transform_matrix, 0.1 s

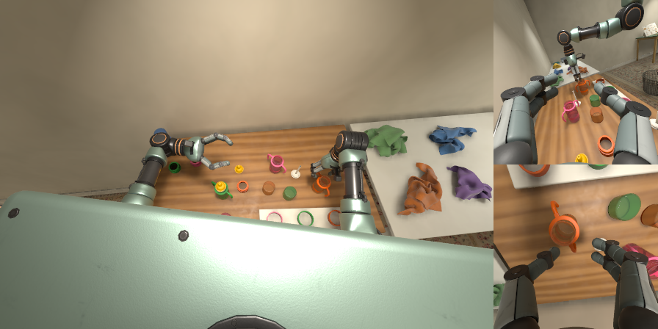R 450 -271 142, -2 1 -100, -11 99 1, 48, tips 0 -33 145, 12 32 147, -12 32 146. L 423 115 285, 0 -100 0, -94 0 -33, 54, tips 0 37 145, 12 -35 147, -12 -35 146. Base. Camera 113 7 874, 42 5 -91, 12 -99 0
right matrix: -0.994 -0.105 -0.021 0.450 -0.105 0.994 0.006 -0.271 0.020 0.008 -1.000 0.142; gripper: 0.048; thumb: 0.000 -0.033 0.145; index: 0.012 0.032 0.147; middle: -0.012 0.032 0.146
left matrix: -0.331 -0.944 -0.004 0.423 0.001 0.003 -1.000 0.115 0.944 -0.331 0.000 0.285; gripper: 0.054; thumb: 0.000 0.037 0.145; index: 0.012 -0.035 0.147; middle: -0.012 -0.035 0.146
base: 0.000 0.000 0.000

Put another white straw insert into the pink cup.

right matrix: -0.954 0.300 -0.010 0.474 0.300 0.954 0.005 -0.232 0.011 0.001 -1.000 0.140; gripper: 0.027; thumb: 0.000 -0.021 0.145; index: 0.012 0.020 0.147; middle: -0.012 0.020 0.146
left matrix: -0.331 -0.944 -0.004 0.423 0.002 0.003 -1.000 0.116 0.944 -0.331 0.001 0.285; gripper: 0.055; middle: -0.012 -0.035 0.147
